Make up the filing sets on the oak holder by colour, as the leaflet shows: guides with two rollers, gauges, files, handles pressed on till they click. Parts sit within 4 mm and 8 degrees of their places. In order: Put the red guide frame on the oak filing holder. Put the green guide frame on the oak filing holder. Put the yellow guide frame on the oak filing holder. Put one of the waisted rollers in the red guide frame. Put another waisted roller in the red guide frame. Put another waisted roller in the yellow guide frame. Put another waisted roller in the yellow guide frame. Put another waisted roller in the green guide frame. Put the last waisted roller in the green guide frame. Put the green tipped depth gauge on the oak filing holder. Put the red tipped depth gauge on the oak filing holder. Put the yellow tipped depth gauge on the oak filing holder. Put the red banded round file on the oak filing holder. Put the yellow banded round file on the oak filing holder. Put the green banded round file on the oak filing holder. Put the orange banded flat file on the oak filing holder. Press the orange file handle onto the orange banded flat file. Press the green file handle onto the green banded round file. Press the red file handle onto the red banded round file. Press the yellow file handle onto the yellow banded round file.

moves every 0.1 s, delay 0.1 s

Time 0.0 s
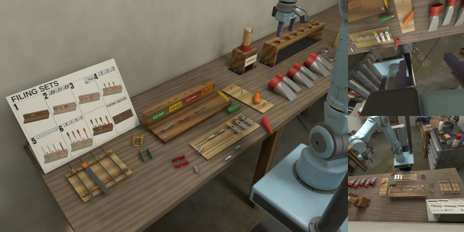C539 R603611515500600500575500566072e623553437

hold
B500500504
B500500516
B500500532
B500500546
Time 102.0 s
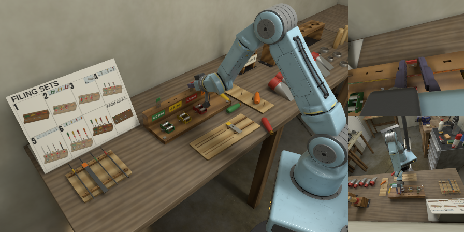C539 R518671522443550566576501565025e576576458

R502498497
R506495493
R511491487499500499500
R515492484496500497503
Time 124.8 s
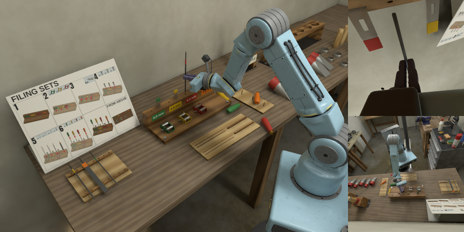C539 R512657518415511552448499415004e571580457

hold
hold
R500502500
R500504500
R500505500
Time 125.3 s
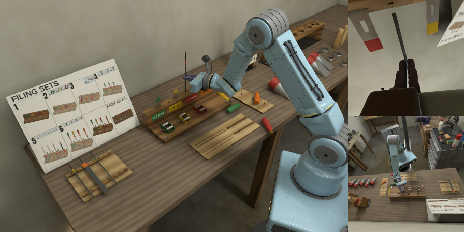C539 R512658518415511552448499415004e571580457

R501505500501500501500
R501505500e500504506
R500505500500500500500e501502505
R500503500
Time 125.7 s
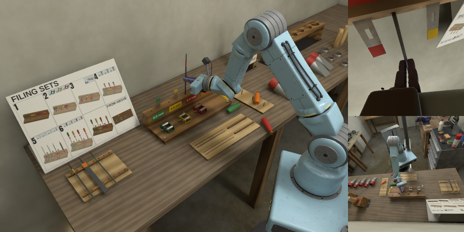C539 R513660518415510552448499415004e570582459

R500503499
R500502500
hold
hold
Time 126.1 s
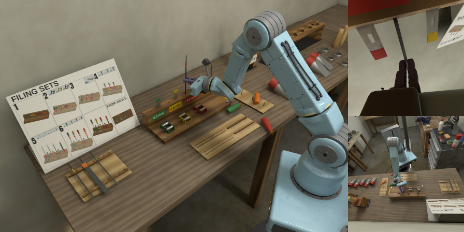C539 R513661518415510552448499415004e570582460

hold
R500502500
R500505500
R500510500
R500514500
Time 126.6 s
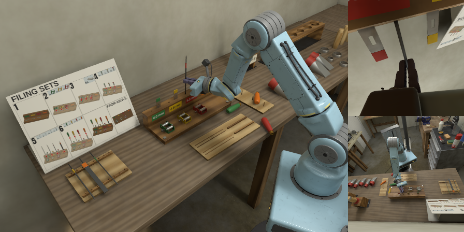C539 R513662518415510552448499415004e570583461

R500518500
R500519500
R500518500
R500517500
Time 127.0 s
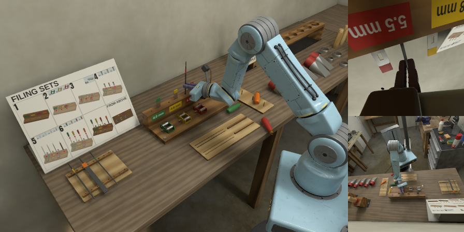C539 R513669518415510552448499415004e567588464

R500512500
R500507500
hold
hold
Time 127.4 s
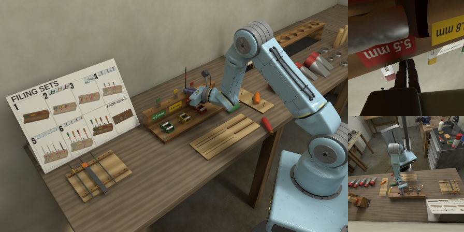C539 R513675518415510552448499415004e565593467

R500501500500500500510
R500501500500500500507
hold
hold
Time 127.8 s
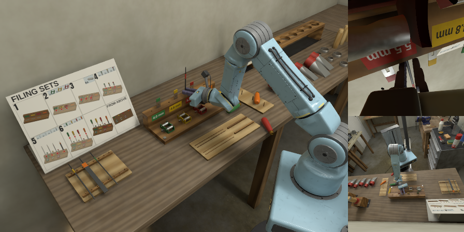C539 R513675518415510552448499415016e565593467

hold
R501500501
R501500502
R501500502
hold
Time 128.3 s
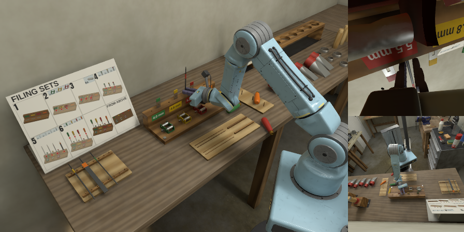C539 R513675519415510552448499415013e565593467

hold
hold
hold
hold
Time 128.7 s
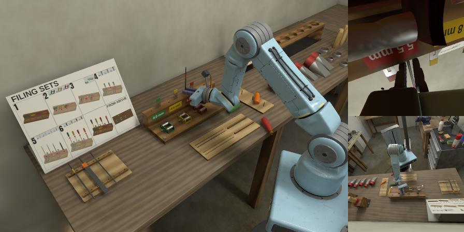C539 R513675519415510552448499415013e565593468

hold
R502499498
R505498496
R511496492
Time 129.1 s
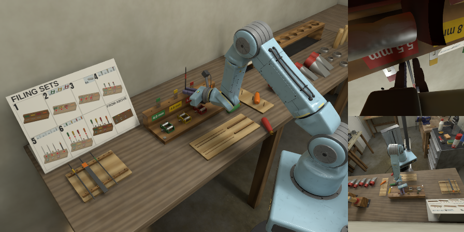C539 R513675519415510552448499415013e565593467

R514494487499500499500
R507496479496500497500
R494499472493499495500
R479504465489498493500e494485474
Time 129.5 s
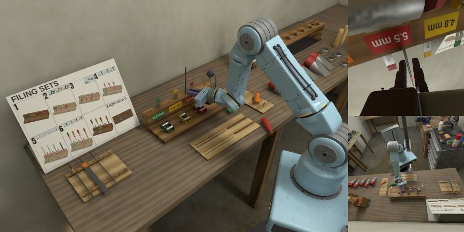C539 R518673513415513551448498415013e567588465

R468506461487498492500e492486469
R463507459486498491500e490487466
R463507459486498491500e491489468
R463506459485499491500e492491471
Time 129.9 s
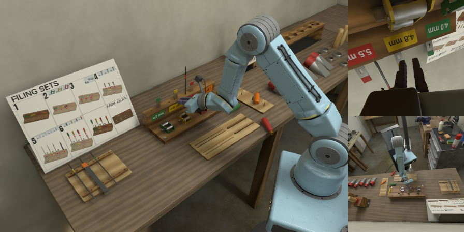C539 R506675497416531545450489414013e564582452

R464507459486499491500e493494475
R464507459486498491500
R464507458485498491500
R464507458485498491500
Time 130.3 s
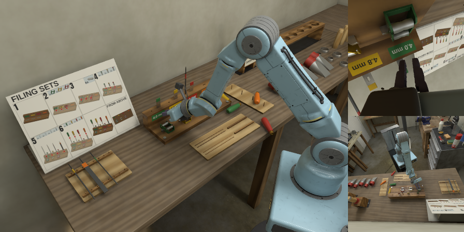C539 R490678479421551534450477417013e560580441

R465506459486498491500
R464506459486498491500
R463506458486498491500
R465506459486498491500
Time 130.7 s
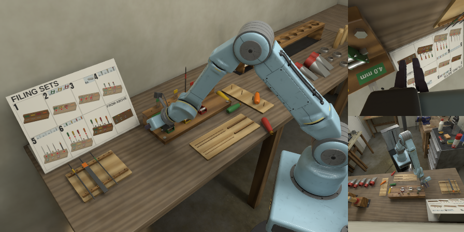C539 R474681460428567519448466421013e556581435

R465506458485498491500
R464506458485498491500
R464506458486498491500
R465506458486498491500e478529502
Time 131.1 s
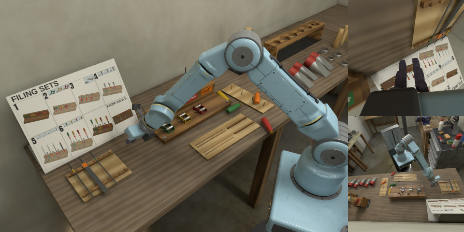C539 R458684442438578501445458428013e550589438

R465505457485498491500e476532498
R465505458485498492500
R465505459486498492500
R469506463488498492500
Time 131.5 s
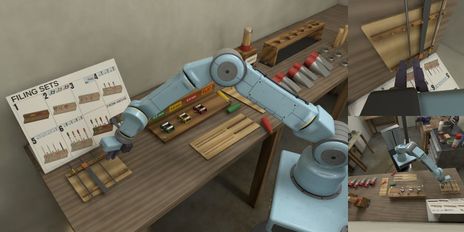C539 R443686423449584482441451436013e540603437

R472505466489498493500
R476506472491499495500
R482510480494500497500
R489509489497500499500
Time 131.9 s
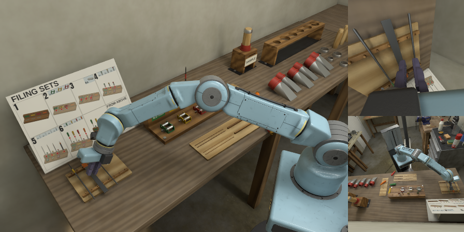C539 R431688408459585467437447443013e529622430

R495505495
hold
hold
hold
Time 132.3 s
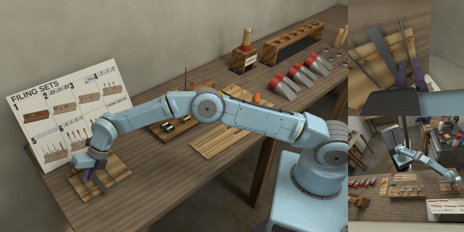C539 R428691405460585464436447444013e527628428

R498503500
R497505498
R495509496
R493510495
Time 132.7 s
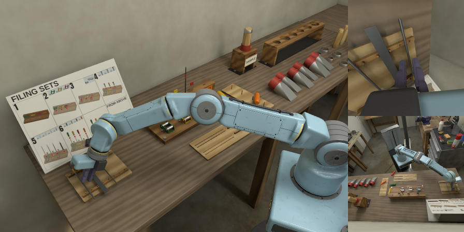C539 R427692405460585464436447444013e527629427

R493509495
R495505497
hold
hold
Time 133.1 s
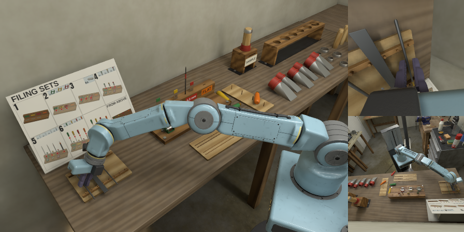C539 R425695403460585464436447444013e525636424

hold
R500500499500500500487
hold
R500500500
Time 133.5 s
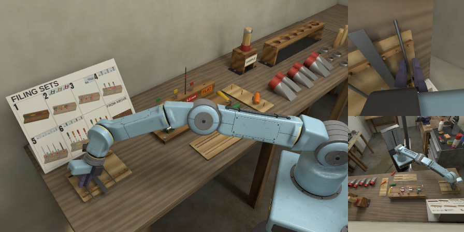C539 R424696403460585464436447444008e525636424

hold
hold
hold
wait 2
R502490503501500501500
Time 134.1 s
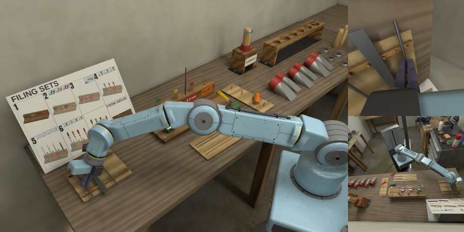C539 R424696403460585464436447444003e525636424

R504480507503500502500
R510477515506501504500
R516483523508502505500
R521485530510502507500
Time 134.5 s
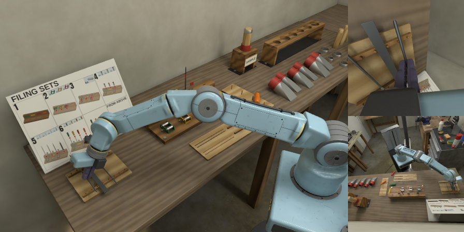C539 R428688407456585470438447442003e527626427

R524487535513502508500
R527488538515502509500
R528487541515502510500
R529487541516502510500
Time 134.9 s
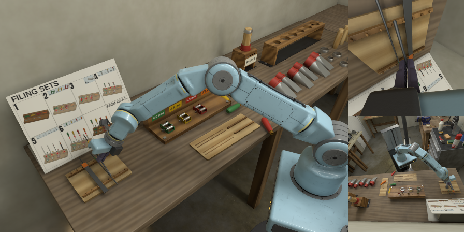C539 R438683423444582488443452434003e537605433

R529487542516503510500
R529487541516503510500
R528487542516502510500
R528487541516502510500e513481479
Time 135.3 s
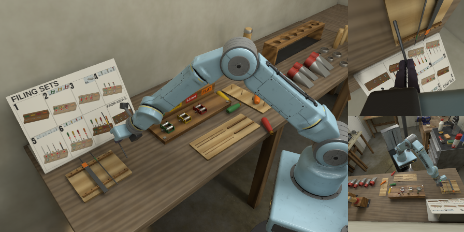C539 R451677441432573509447460425003e547589429

R529486541516503510500e510485481
R529485541516503510500
R528486541516503510500
R528487541516502511500
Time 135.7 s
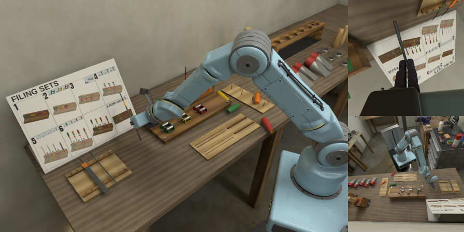C539 R464671460422557527450470419003e552582422

R529486541516502511500
R530485542516503511500
R529485541516503510500e501502511
R529486540516503510500e500504517
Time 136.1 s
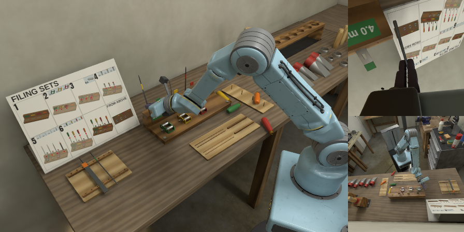C539 R476664478416536541451482415003e553581422

R530486541516503511500
R529487539516502511500
R528488538515502510500
R524492533513502508500
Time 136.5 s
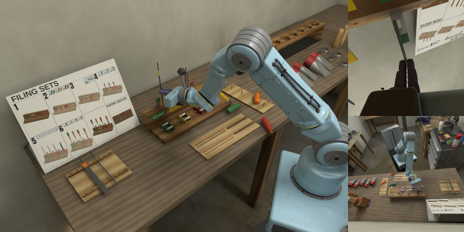C539 R489658495414511550449494414003e553583430

R514503520508501505500
R506508508504500503500
hold
hold
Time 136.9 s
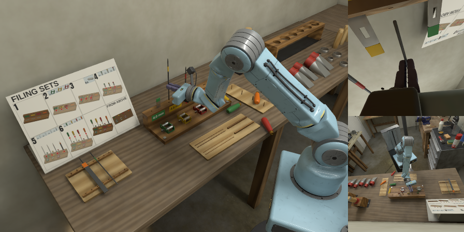C539 R495659503415500552448500415003e551588438

hold
R499501500
hold
R500503500
R500504500
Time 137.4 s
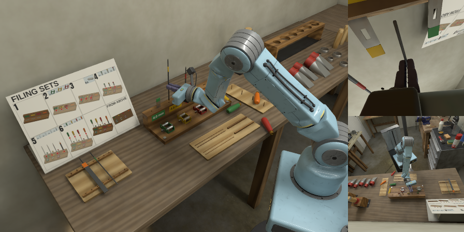C539 R495659503414500552448500414003e551588438

R500506500
R500506500
R500506500
R500504500
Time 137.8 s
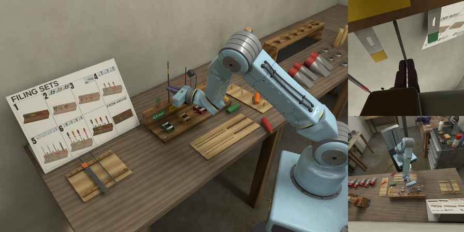C539 R495662503414500552448500414003e549590439

R500503500
hold
hold
hold
R500503500
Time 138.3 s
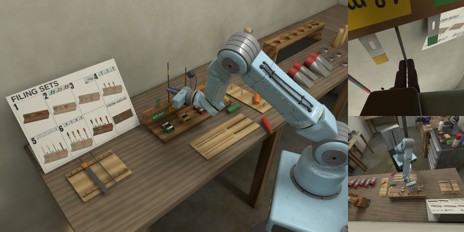C539 R495663503414500552448500414003e549591439

R500506500
R500510500
R500514501
R500518501
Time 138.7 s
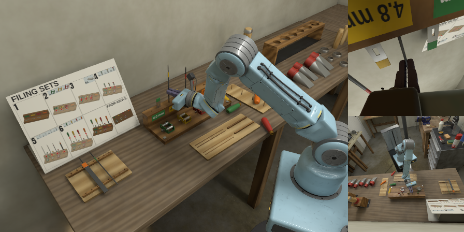C539 R495666503414500552448500414003e547593440

R500519500
R500518499
R500517500e495512508
R500512500
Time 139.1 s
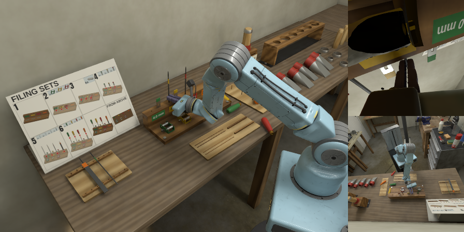C539 R495674503414500552448500414003e544599443

R500507500
hold
hold
hold
R500501500499501500510
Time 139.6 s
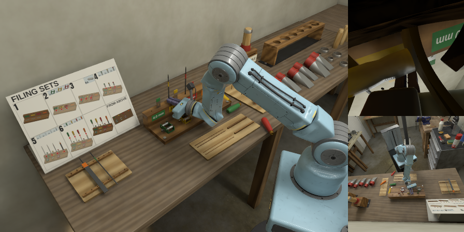C539 R495677503414500552448500414003e543602445

R500501500499501500506
R500500500500500500500
hold
R500500501
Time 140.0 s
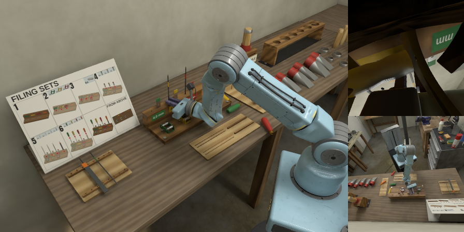C539 R495677503415500552448499415012e543602444

R501500502
hold
R501500501
hold
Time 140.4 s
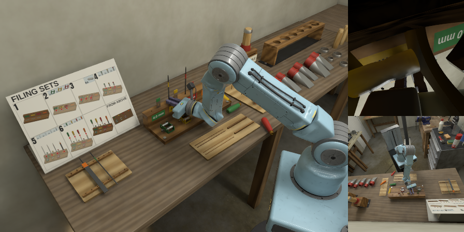C539 R495677503415500552448499415012e543602445

hold
hold
R502499498
R505498496
R511496492
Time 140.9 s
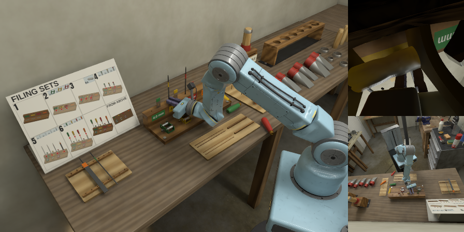C539 R496677503415500552448499415012e543602445

R514495487499500499500
R508496481495500496500
R497499476492500493500
R485502472489500490500
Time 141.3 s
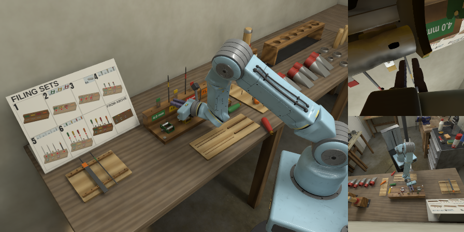C539 R500675496415506552448497415012e545597442

R477505470486500488500
R474507468485500488500e507481472
R473507468486500487500e508483476
R473507468485500487500
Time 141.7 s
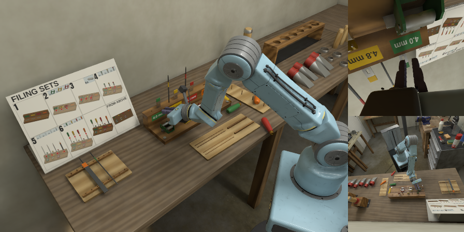C539 R490677483418530548447489416012e547589429

R474507467485500487500
R475506468485500487500
R474506468485500487500
R475506468485500487500
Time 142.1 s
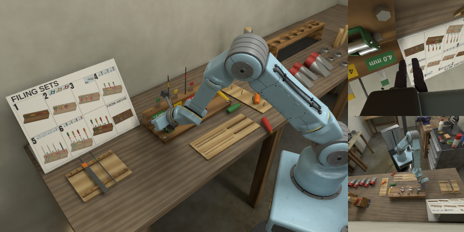C539 R478680469426555538444482419012e550584421

R475507468485500487500
R475506468485500488500
R475506468485500488500
R476505468485500487500
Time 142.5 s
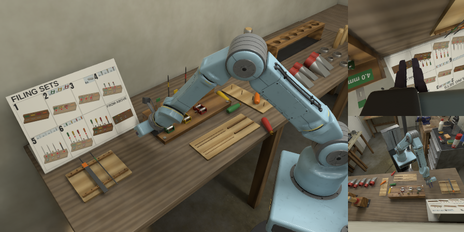C539 R467683454438575524441475423012e550584421

R476505468485500487500
R476505467486500488500e487519512
R475505467485500488500e483524507
R474505466485499487500
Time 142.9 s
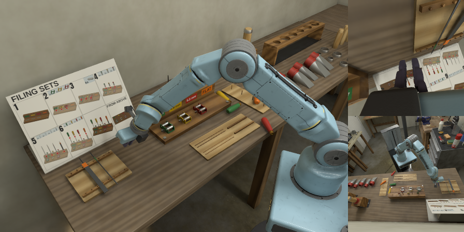C539 R457685440454588506435471429012e546590427

R475505467485499487500
R476505468485500488500
R477506469486500489500
R484510478491500492500
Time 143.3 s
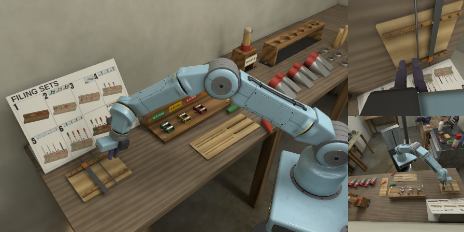C539 R446687426471595485430469435012e536605429

R490512486495500496500
R496508494
R499503499
hold
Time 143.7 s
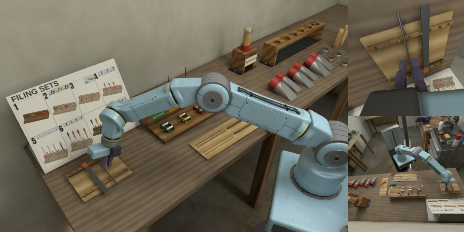C539 R442691420477595479429469437012e531616427

hold
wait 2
R499503499
R498506499
R496510497
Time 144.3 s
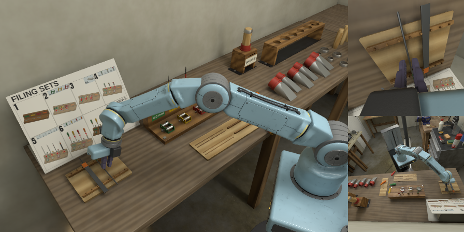C539 R442692420476595479429468437012e531616427

R495512497
R496510497
R497506497
hold
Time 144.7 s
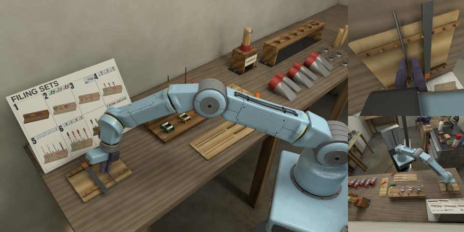C539 R440696419477595479429469437012e529621426

hold
hold
R500500500500500500488
hold
hold
